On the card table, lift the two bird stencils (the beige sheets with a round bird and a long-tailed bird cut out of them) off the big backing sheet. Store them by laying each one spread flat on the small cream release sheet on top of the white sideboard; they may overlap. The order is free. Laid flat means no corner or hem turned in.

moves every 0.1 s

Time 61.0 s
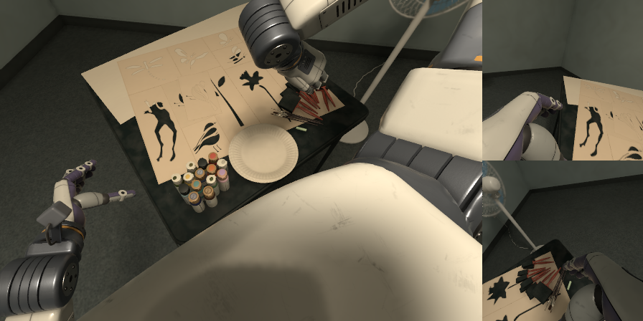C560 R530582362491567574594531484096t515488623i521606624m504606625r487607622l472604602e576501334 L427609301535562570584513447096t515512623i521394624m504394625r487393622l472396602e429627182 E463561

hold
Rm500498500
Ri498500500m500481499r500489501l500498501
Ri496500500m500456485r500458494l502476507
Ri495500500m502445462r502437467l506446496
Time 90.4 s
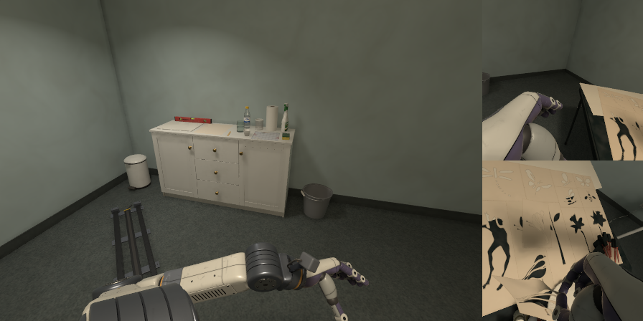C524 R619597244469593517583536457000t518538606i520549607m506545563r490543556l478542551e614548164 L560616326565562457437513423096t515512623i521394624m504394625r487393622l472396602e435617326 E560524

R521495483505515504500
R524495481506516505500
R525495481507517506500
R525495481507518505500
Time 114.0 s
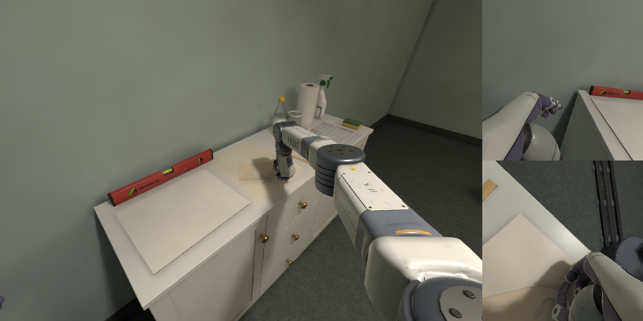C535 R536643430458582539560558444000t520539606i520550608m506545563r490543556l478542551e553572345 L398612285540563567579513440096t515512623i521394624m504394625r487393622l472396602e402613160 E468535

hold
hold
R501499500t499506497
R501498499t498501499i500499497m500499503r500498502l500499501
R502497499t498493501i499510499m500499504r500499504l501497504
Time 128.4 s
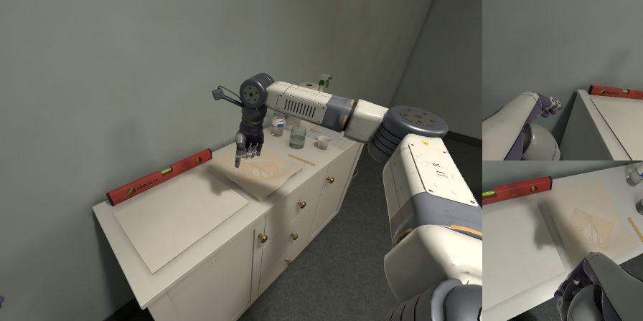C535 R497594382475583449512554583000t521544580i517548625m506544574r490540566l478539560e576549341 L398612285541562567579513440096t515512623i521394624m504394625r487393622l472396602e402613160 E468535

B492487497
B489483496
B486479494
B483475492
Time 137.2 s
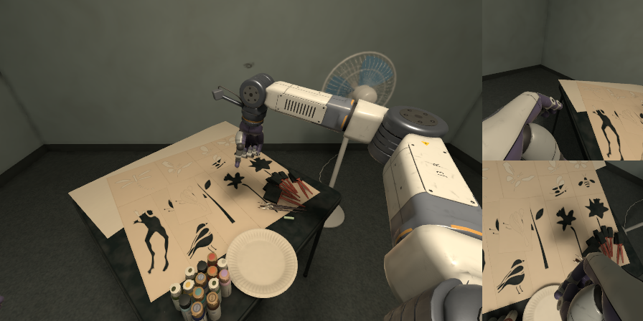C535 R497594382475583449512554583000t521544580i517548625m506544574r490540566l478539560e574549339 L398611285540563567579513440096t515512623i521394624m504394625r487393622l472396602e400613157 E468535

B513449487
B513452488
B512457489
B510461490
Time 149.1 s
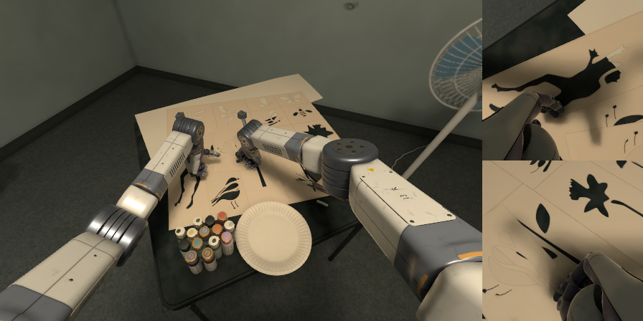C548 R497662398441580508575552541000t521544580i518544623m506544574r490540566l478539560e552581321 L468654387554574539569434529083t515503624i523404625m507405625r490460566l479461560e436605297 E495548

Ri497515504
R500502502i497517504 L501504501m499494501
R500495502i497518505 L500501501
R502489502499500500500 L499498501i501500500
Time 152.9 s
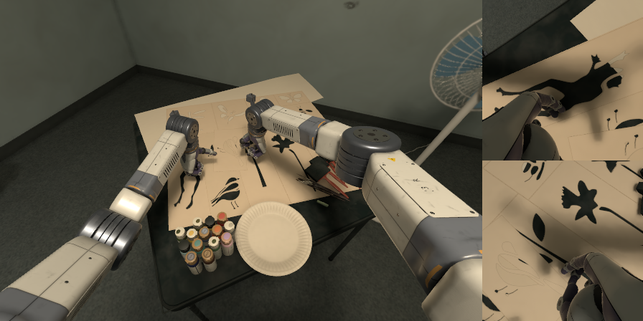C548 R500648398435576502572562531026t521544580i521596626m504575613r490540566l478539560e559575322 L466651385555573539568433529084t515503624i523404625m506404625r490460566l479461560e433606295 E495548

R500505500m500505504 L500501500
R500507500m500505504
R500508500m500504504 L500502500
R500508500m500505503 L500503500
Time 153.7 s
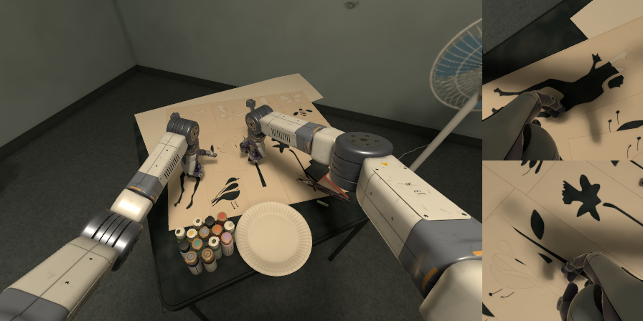C548 R500653398435576502572562531034t521544580i521598626m504589623r490540566l478539560e556578321 L466653385555573539568433529084t515503624i523404625m506404625r490460566l479461560e434607294 E495548

R499506499 L500505500
R499507500 L501506501
R499508500 L501507501
Lm500497501
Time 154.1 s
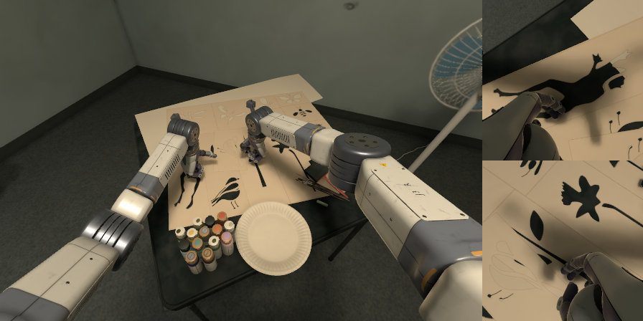C548 R501654399435576503573561532035t521544580i521596626m504592625r490540566l478539560e556579322 L465654386555574539569433529082t515503624i523405625m506406625r490460566l479461560e434607295 E495548

R498508500i500505498 Li501499500
Ri500508498 Li501498500m500496501
Ri500510497 Lm500495501
Ri500513496
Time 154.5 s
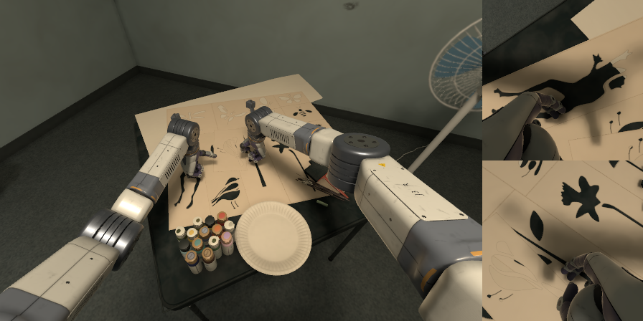C548 R501654399436576503573560532035t521544580i521596626m504592625r490540566l478539560e555579322 L465654386555574539569434529082t515503624i524405626m507406625r490460566l479461560e434607296 E495548

R498509500i500514496 L502507502m500494500
R498511499i500508498 L503509502i500498499
R498512499i500505500 L503511502i500497499
R497514499i501502500 L504513503m500493500
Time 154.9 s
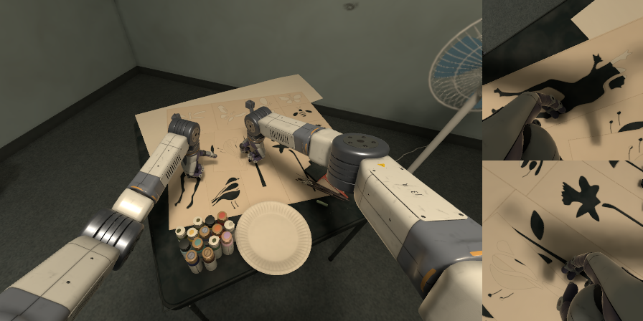C548 R500654399436577503573560532036t521544580i521598625m505593625r490540566l478539560e555579322 L465654386554574539569434529082t515503624i524405625m507406625r490460566l479461560e434607296 E495548

R496516499i500502500 L505514503i500497500m499492501
R494517498i500505499 L506515504
R493518498i500506499 L506516504
R492518497i500507499 L507518504m499492501
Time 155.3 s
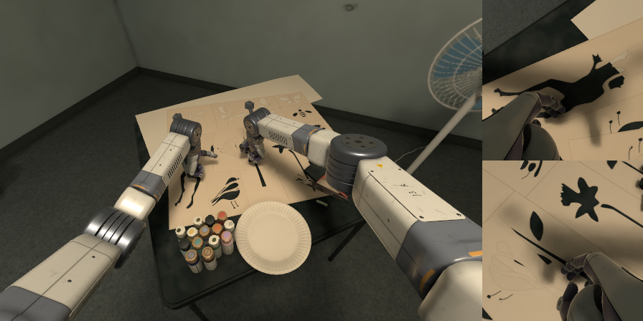C547 R500654400437577505574559532034t521544580i521596626m505592625r490540566l478539560e554579323 L466654387553575539570435529083t515503624i524404625m506405625r490460566l479461560e435606298 E495548

R491519497i500509498 L508518505
R490520497i499510497 L509519505
R490520497i498510497 L510519506m499492502
R490521497i498509497 L511519506m499492502
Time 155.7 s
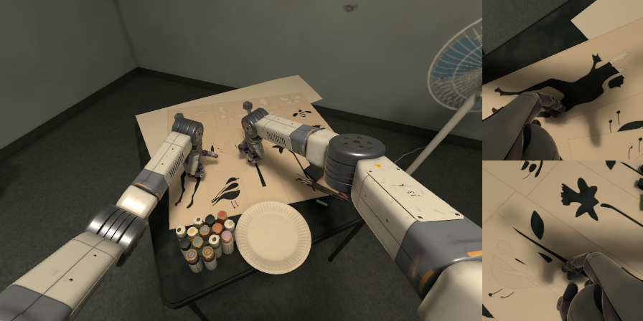C547 R499654400438578506575557533037t521544580i522601625m504593625r490540566l478539560e553579324 L466654388552576539571436529084t515503624i524403625m507404624r490460566l479461560e436605299 E495548

R490521497i497506498 L511519506
R491521497i497502499 L512519507i499499500
R491522497i497497501e495506498 L512520507i499500500m499493503
R491522497i497491502 L513520507i499501500
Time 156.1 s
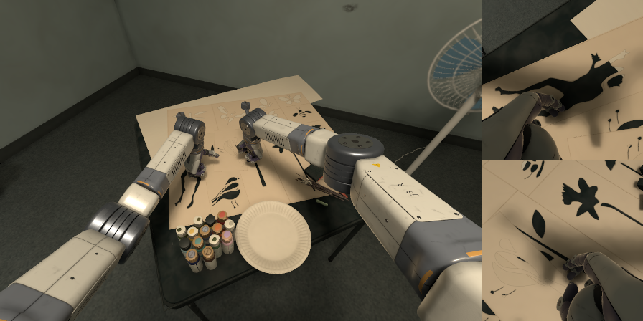C547 R498654400439579506576556533039t521544580i521604624m504593625r490540566l478539560e553579324 L467654389551577539572437530086t515503624i524401625m506402624r490460566l479461560e437604300 E495548

R490522497i497486503
Ri497484503 Li500502500m498495503
R490521496i497484503 Lm498497504
Ri497484503 Lm498498504
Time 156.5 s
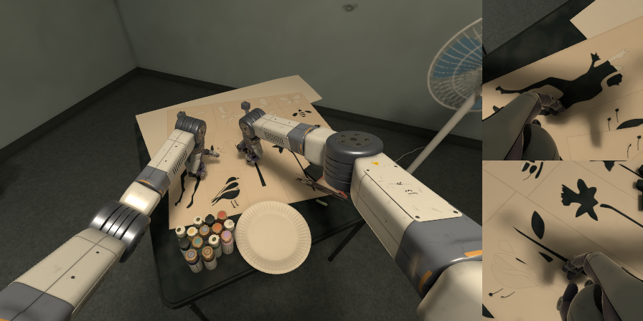C547 R498654400439579507576556533037t521544580i521601625m504593625r490540566l478539560e552578324 L467654389551577538572438530086t515503624i523404625m507400624r490460566l479461560e438604301 E495548

Ri497483502 L511521506
Ri497482502 L512521506m498499505
R486521495 L513521506m498500505
R483521494i497482502 L515521507m499501505
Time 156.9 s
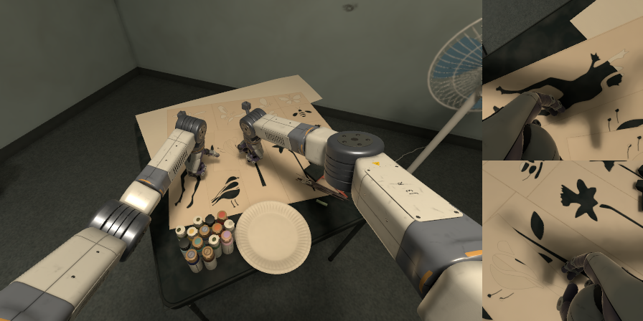C547 R499654400439579507576556533036t521544580i521599625m504593625r490540566l478539560e553578324 L467653389550577538572438531085t515503624i523404625m506401625r490460566l479461560e438603301 E495548

R482522493 L515522507
R481522492 L514521507m498498503
R482523492 L513520507
R482523492i496485501 L513520506m498492502
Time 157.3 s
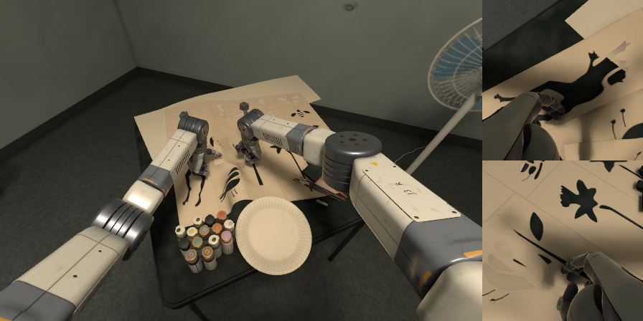C547 R497655399439579507576556533034t521544580i521596626m505591625r490540566l478539560e551578324 L469654389551577539572437530081t515503624i523405625m507409626r490460566l479461560e439603301 E495548

R483523492i496488501 L513520506m498491502
R483523492i495491501 L513520506m498489501
Ri495495501 Lm498488501
Ri494499500 Li501499500m498487501
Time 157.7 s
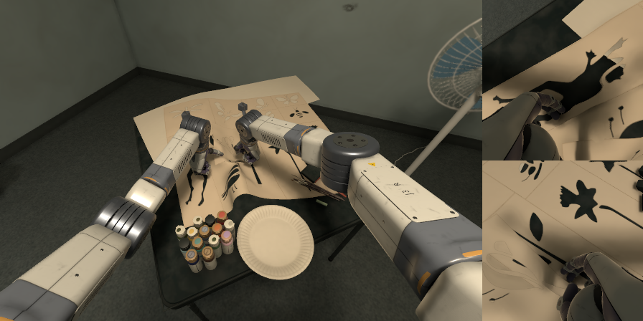C547 R496655399439579507576556533034t521544580i521596626m505590625r490540566l478539560e551578324 L471654390552576539571436529082t515503624i523404625m506408626r490460566l479461560e440602302 E495548

Ri494501500 Lm498487501
Ri494502499 Lm498487501
Ri494502499 Lm497486500
Ri494502499 Li500499501m497484500
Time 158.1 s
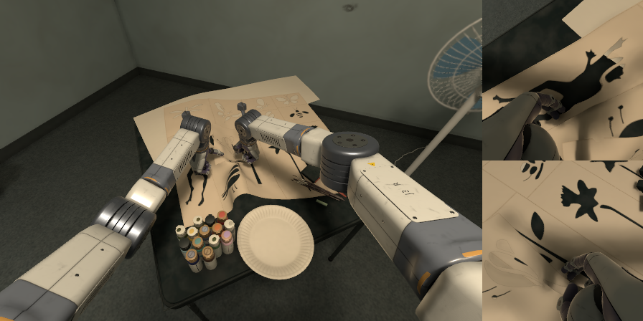C547 R495654399439579507576556534036t521544580i521599625m504593625r490540566l478539560e551578324 L471654390552576539571436529082t515503624i524403625m507408626r490460566l479461560e441602302 E495548

R489524494493499507500 L510520505t500509499i500492500m497473498
R490524494493499508500 L512520506i500492499m497471497
R491523495492499509500 L513520507i501491497m496471496e503499501
R492523495492499509500i494499499 L513521507i501493497m496474496e502499501
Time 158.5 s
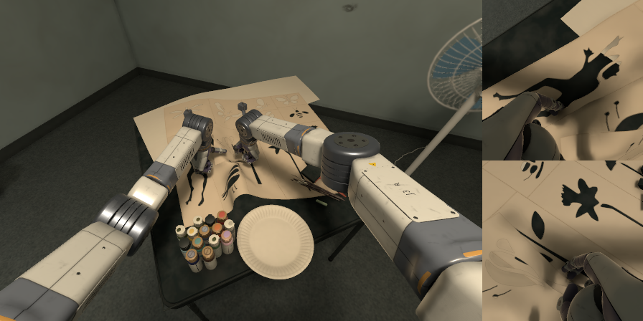C547 R495654399438578507575557534037t521544580i521600625m504594625r490540566l478539560e551579324 L473653391552576539571436529096t515511623i523397625m507400625r490460566l479461560e442601303 E495548

R492523495492499509500i494498500 L513522508m496476496e503499501
R492523495i494496500 L513523508e504501500
R492522495492499508500i494495501 L513523508e503502499
R491522495492499508500i494494501 L512524507m497486498e501504498
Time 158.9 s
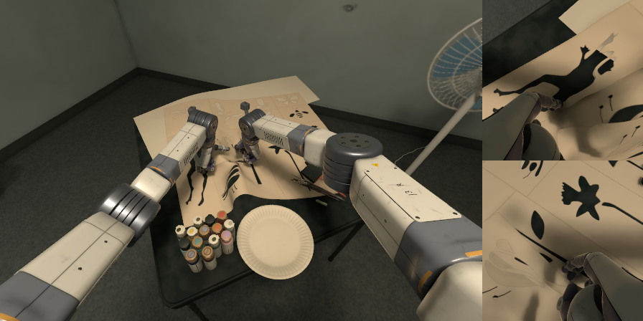C547 R495654399435575505573561533037t521544580i521599625m504593625r490540566l478539560e552579324 L476651393550577538572438530096t515512623i524392623m506387623r490460566l479461560e443596306 E495548

R491521495492499509500 L511525507m497489499e500505497
R491521495492498509500i494494501 L511526507m497492500e500505497
R491521495492498508500 L511526508i500501500m497495501e500506497
R490520495492499508500 L512526508m497497503e500506497
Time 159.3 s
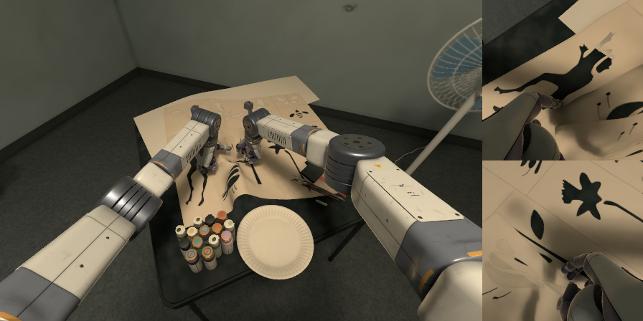C547 R496654400432573504570564532036t521544580i521598626m504593625r490540566l478539560e553580324 L477652394549578538573439531096t515512623i524391623m506383622r490460566l479461560e444593308 E495548

R490520495492499508500 L513526509i500503501m497500504e500507496
R490520495492499508500 L513526509m498503505e500507496
R499507506499500499500i495495501 L499507506499500500500i501504502m498507505e499501499
Lm498511506
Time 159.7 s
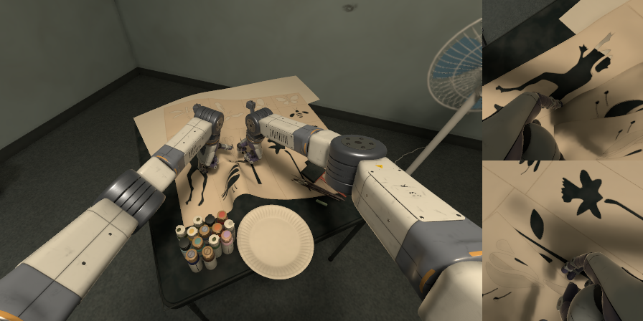C547 R497653399431572504569565531035t521544580i520597626m504593625r490540566l478539560e554579323 L477651393545581536575443534096t515512623i523394624m506382624r490460566l479461560e447590309 E495548

Ri498499500 Lm498512504
Ri503503499 Lm501515504
Ri504504499 Lm501517504
Li500499500m501519504
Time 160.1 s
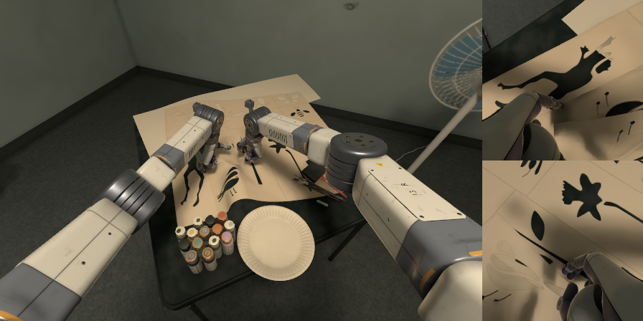C548 R497653399432573504570564531036t521544580i519597626m505594625r490540566l478539560e554579322 L476651393545582536576444534096t515512623i524395625m505382624r490460566l479461560e446590307 E495548

Lm501520503
Lm501519502
Lm500518502
Lm500517502
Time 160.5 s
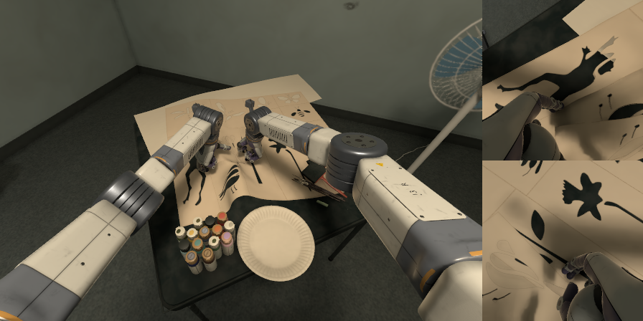C548 R497653399432573504570564531036t521544580i520597626m506594625r490540566l478539560e554578322 L476652392546581536575443533096t515512623i524396625m506392625r490460566l479461560e446591307 E495548

Li499497499
hold
Lm501513501
hold
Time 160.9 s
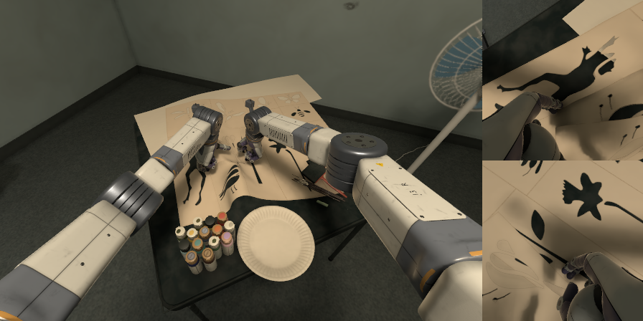C548 R497653399432573504570564531036t521544580i520597626m506594625r490540566l478539560e554578322 L476652392546581536575442533096t515512623i523393624m506395625r490460566l479461560e445591306 E495548

R498507499 L505505503502501496500i500501500
R498508499498500503500 L504505503503501494500m500511502
L503506502503501493500
R498509499498499503500 L503507502504501493500m501509502e485509495
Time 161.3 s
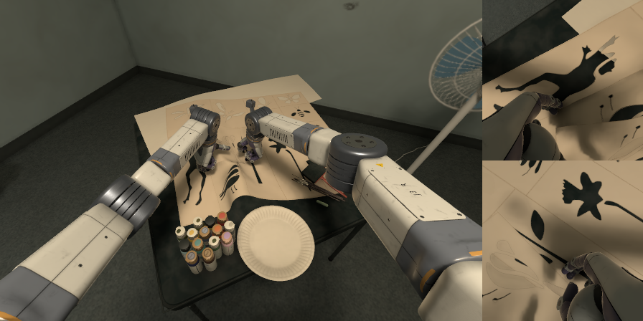C548 R497653400431572504569565531036t521544580i520597626m506594625r490540566l478539560e554579322 L476652393549579538573439532096t515512623i523393624m506397625r490460566l479461560e443593306 E495548

R497509499498499503500 L504508502504501493500i501501501m501508502e485509495
R495510498498499504500 L506509503504501492500m501507502
R494511498 L507510504504502491500m501506502
R492511498498499504500 L508511505504502491500i500501500m500506502
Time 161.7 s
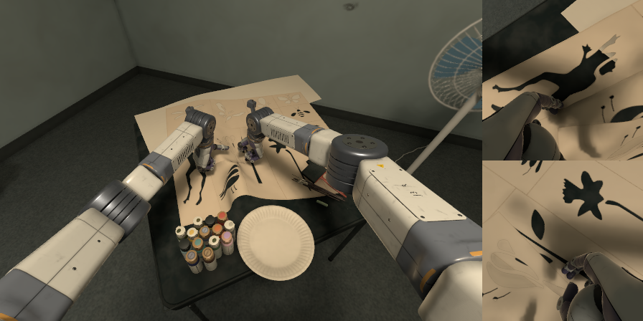C548 R497653400430571504568566532036t521544580i520597625m506594625r490540566l478539560e555579322 L475652393553575540570435529096t515512623i524394624m507397625r490460566l479461560e438596305 E495548

R491512498497499504500 L509512505504502491500m500505502
R491512497497499504500 L510511505504502491500
R490512497497499505500 L507510504503501491500i499505502m500495499
R489512497i499499501 L506511504503501491500i499508503m499493498
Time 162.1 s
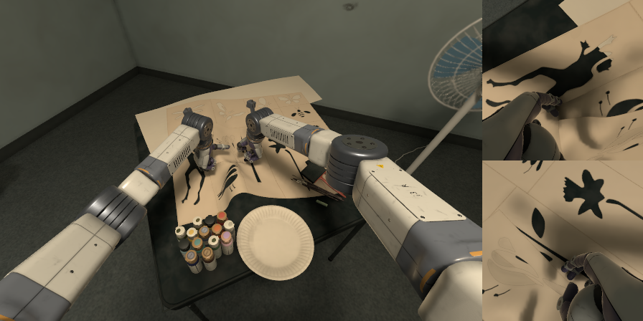C548 R496653400429570504567567532037t521544580i522600625m504593625r490540566l478539560e554580323 L476651393558570543566429526096t515512623i525387621m507401627r490460566l479461560e436598304 E495548

R489512497497498505500i498497501 L506512504502502491500i498511504m499493499
R488513496496498505500i498494502 L508512505i498513504m500496499
R488514497496498506500i497490502 L510513506i498514505
R487514496i497485502 L512513506i498515505
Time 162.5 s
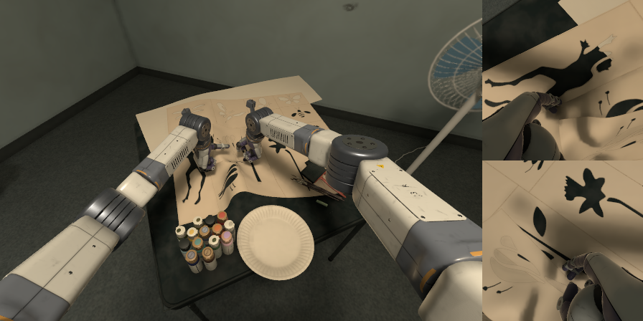C547 R496653400428569504567568532039t521544580i521603625m504593625r490540566l478539560e555580323 L477651394560567544564427525096t515512623i525388621m506394625r490460566l479461560e435598303 E495548

R486514495496498506500i497486503 L512513506i498517505
R485514495496497507500i498484503 L512513506i498520506
R484514495i498482503 L511512506i497521506
Ri498483503 L510512505
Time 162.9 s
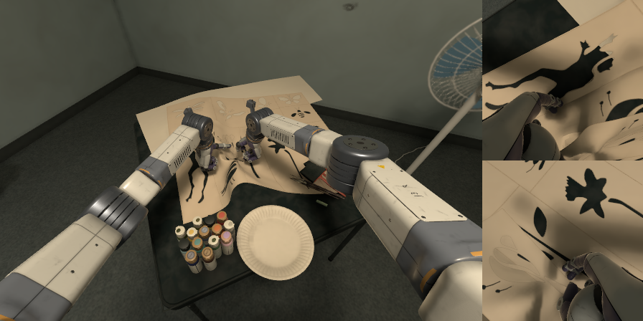C548 R495653400427568503565568532038t521544580i521601625m504593625r490540566l478539560e555580322 L478651394559568544564428525096t515512623i525392623m507395625r490460566l479461560e436598304 E495548

R487513495495498506500
Ri499493500
Ri501507499 Lm499497500
Ri502510498
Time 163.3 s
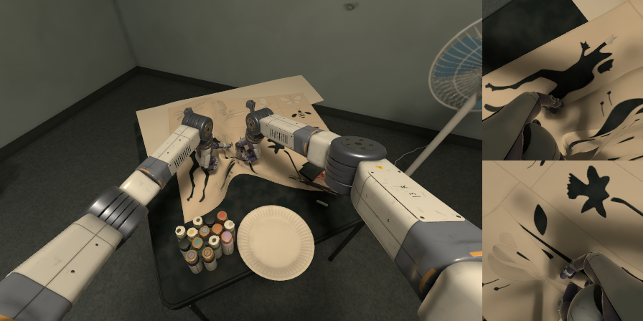C548 R494653399426567502564570532032t521544580i519589627m506595624r490540566l478539560e554580322 L478651394560567544564427524096t515512623i525393624m507396625r490460566l479461560e437598303 E495548

Ri502509499 Lm499496500
Ri501505499 Li496515504
Li500496499
L507511503501501495500i502488497m498498501
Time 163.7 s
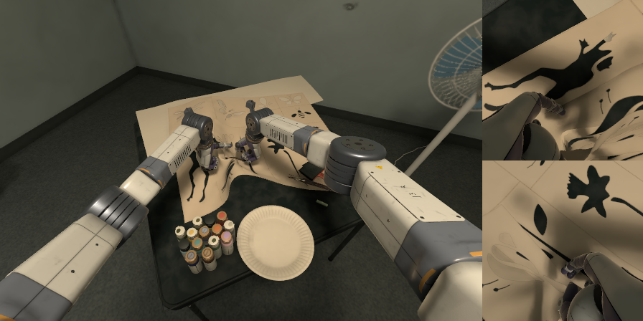C548 R494653399426567501564570532036t521544580i521596626m506595624r490540566l478539560e554580322 L479651394561567543564427524096t515512623i521406627m508393624r490460566l479461560e437598303 E495548

Li502488497
Lm497498502
Lm497499502
hold
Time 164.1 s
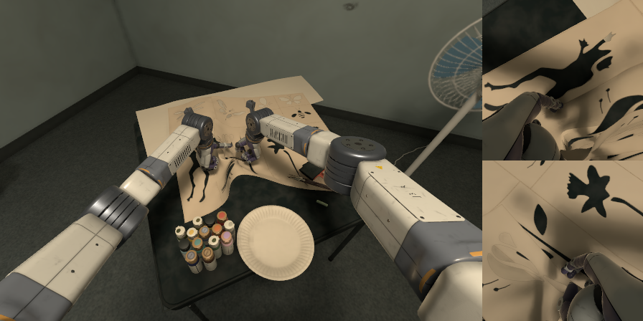C548 R494653399426567501564570532036t521544580i521597626m506595623r490540566l478539560e554580322 L479651394561567543564427524096t515512623i523394624m508393624r490460566l479461560e437598303 E495548

Lm496499502
hold
hold
Lm496500502
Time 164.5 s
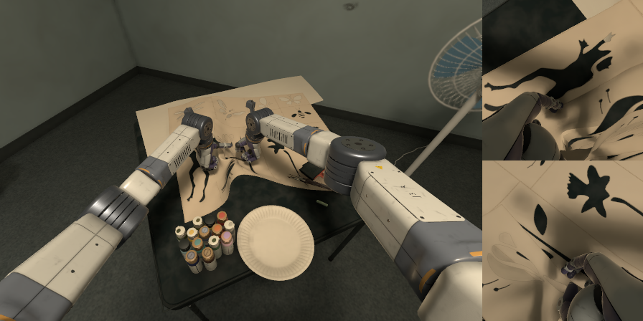C548 R494653399426567501564570532036t521544580i521597626m506595623r490540566l478539560e554580322 L479651394561567543564427524096t515512623i523394624m507393625r490460566l479461560e437598303 E495548

hold
hold
L507511502
L507509502
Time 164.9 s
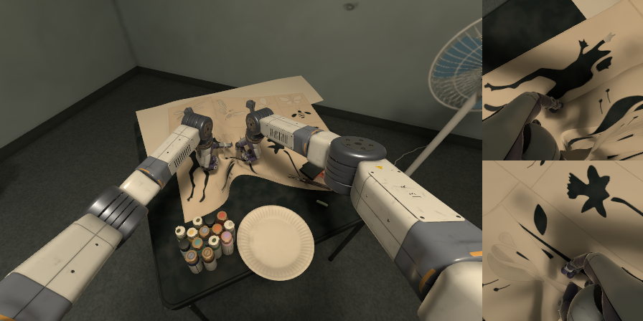C548 R494653399426567501564570532036t521544580i521597626m506595623r490540566l478539560e554580322 L479651394561567543564427524096t515512623i523394624m507393625r490460566l479461560e437598303 E495548

Lm496500502
L506508503
L506508503
L506507503
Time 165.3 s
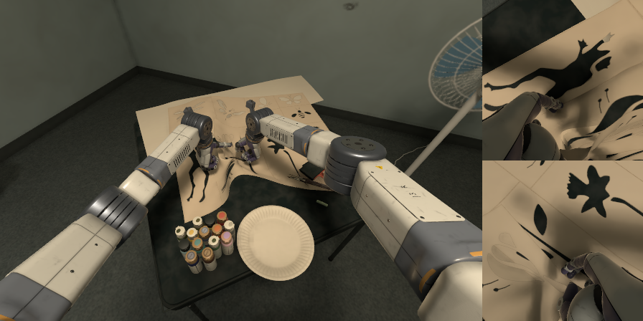C548 R494653399426567501564570531036t521544580i521596626m506595623r490540566l478539560e554580322 L479650394561566543563426523096t515512623i523394624m506392625r490460566l479461560e436598303 E495548

Lm496502502
L507507503m496503502
L507506503m496504502
Lm497505502
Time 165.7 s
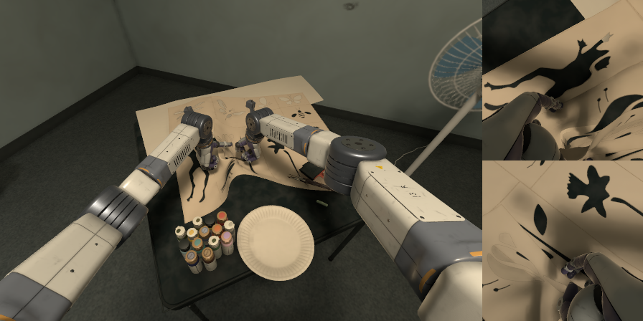C548 R494653399426567501564570531036t521544580i521596626m506595623r490540566l478539560e554580322 L479650395561566543563426523096t515512623i523394624m506390626r490460566l479461560e437597303 E495548

L507506503
L507505503m497507502
L508504503
L508502503m498509501
L507501504
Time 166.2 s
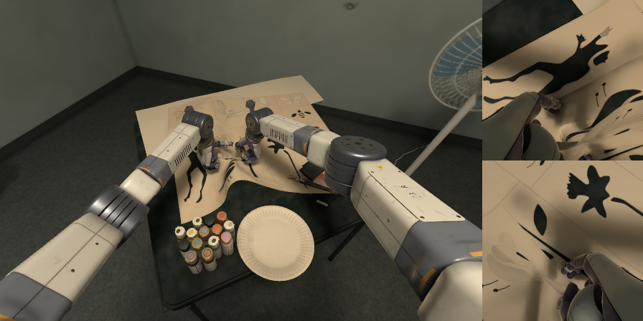C548 R494653399426567501564570531035t521544580i521596626m506594624r490540566l478539560e554580321 L480649394562566543562425523096t515512623i523394624m504393626r490460566l479461560e437597303 E495548

L505500504m500507501
L505498504
L505498503
L505499503m501507501
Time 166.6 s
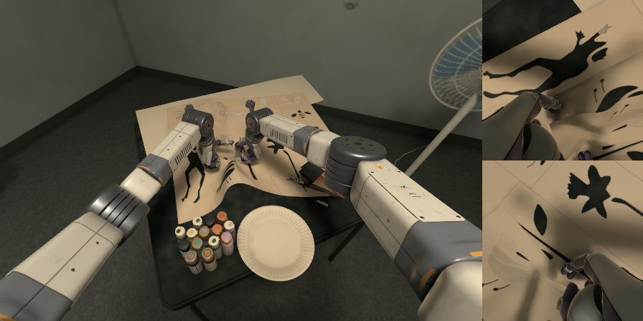C548 R494653399426567501564570531035t521544580i521595626m506593624r490540566l478539560e554580321 L481648395562565543562425524096t515512623i523394624m504392625r490460566l479461560e437597303 E495548

Lm501508501
Lm501509501
Lm501510501
hold
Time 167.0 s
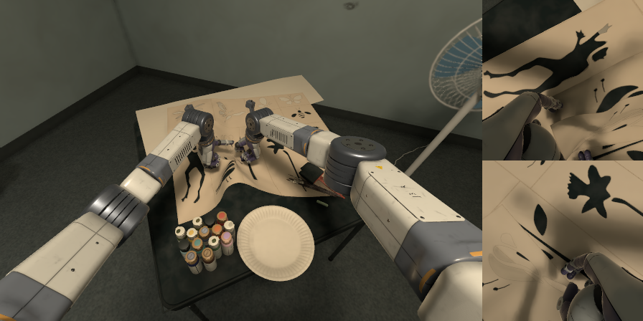C548 R494653399426567501564570532035t521544580i521595626m506593624r490540566l478539560e554580321 L481648395563565543562425524096t515512623i523394624m505392625r490460566l479461560e437597303 E495548

hold
Lm501510502
hold
Lm501511502
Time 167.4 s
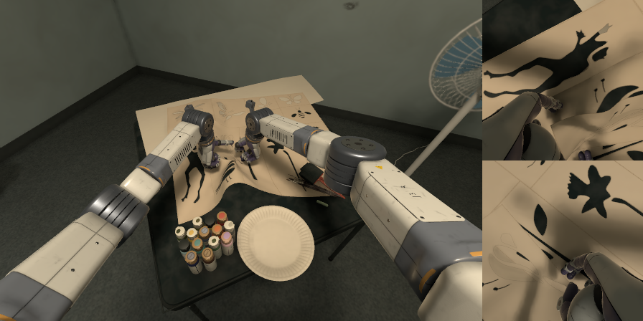C548 R494653399426567501564570532035t521544580i521595626m506593624r490540566l478539560e554580321 L481648394563565543562425524096t515512623i523394624m506392625r490460566l479461560e437597303 E495548

hold
hold
Lm501512502
hold
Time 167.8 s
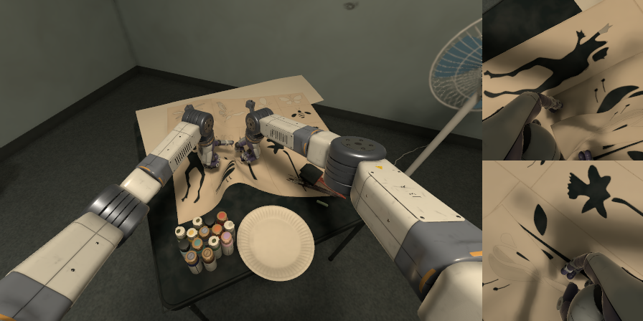C548 R494653399426567501564570532035t521544580i521595626m506593624r490540566l478539560e554580321 L481648394563565543562425524096t515512623i523394624m506393625r490460566l479461560e437597303 E495548

hold
hold
hold
Lm501512503
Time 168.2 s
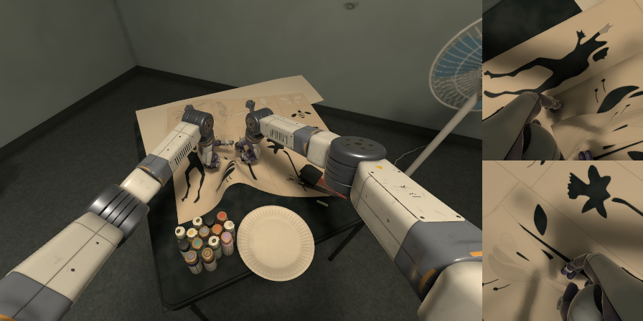C548 R494653399426567501564570532035t521544580i521595626m506593624r490540566l478539560e554580321 L481648394563565543562425524096t515512623i523394624m506393625r490460566l479461560e437597303 E495548

hold
hold
Lm501513502
hold
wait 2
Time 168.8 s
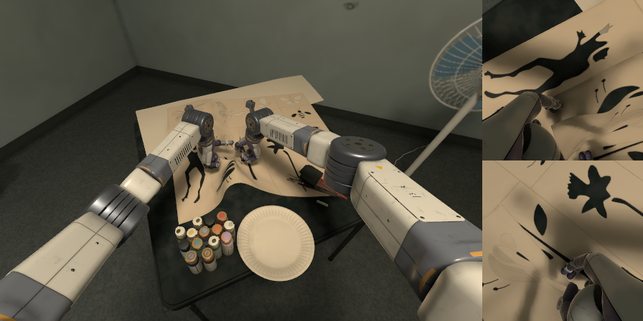C548 R494653399426567501564570532035t521544580i521595626m506593624r490540566l478539560e554580321 L481648394562565543562425524096t515512623i523394624m506393626r490460566l479461560e437597303 E495548

L504500504502499498500t500496501i500505501m501505500
L504499504503498498500m500502500
L503500504504497499500i500506501m500501500
L502500503504497499500t500494500i500506500
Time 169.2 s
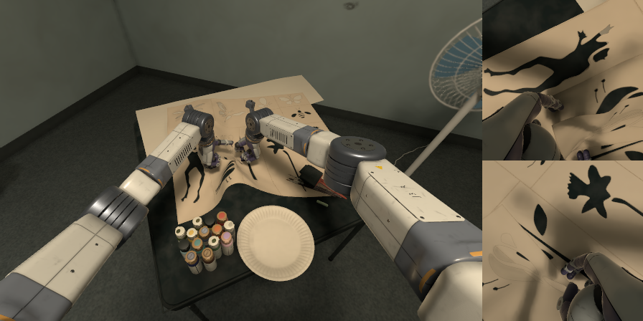C548 R494653399426567501564570532035t521544580i521595626m506593624r490540566l478539560e554580321 L481648395561564546561425524096t515508624i523398625m506390624r490460566l479461560e437598302 E495548

L501500503504496499500t500494500
L501499503504496499500t500495500i500507500m501504501
L501499503505496499500t500495500i500508501m501504501
L501500503505496499500t500494500i500508501
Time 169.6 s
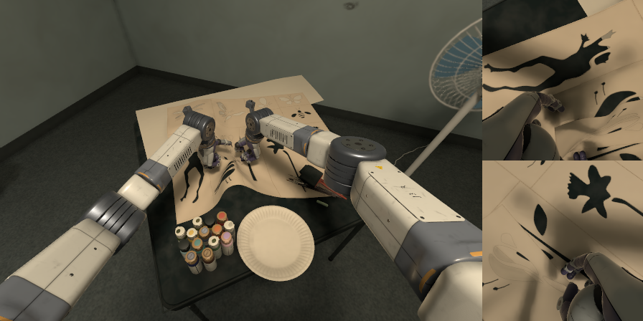C548 R494653399426567501564570532035t521544580i521595626m506593624r490540566l478539560e554580321 L480647395558562552560424524090t515501624i524403625m506389624r490460566l479461560e435600301 E495548

L501500503505496500500t500494500i500507501
L501499503505496500500t500493500i500506500
L501499503505496500500t500492500i500505500
L501501503504496499500t500491500i500505500
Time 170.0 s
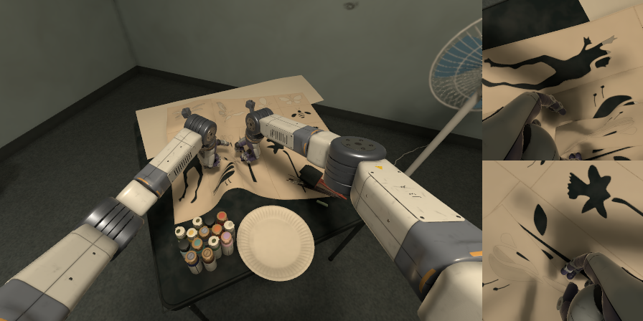C548 R494653399426567501564570532035t521544580i521595626m506593624r490540566l478539560e554580321 L479646395554560559560423523078t515493624i524410625m506388624r490460566l479461560e434603299 E495548

L501500503504496499500t500491500i500506500e496503497
L500500503504496499500t500493500
L500500503504496500500t500495500i500505500
L500501503504497500500t500497500i500505500
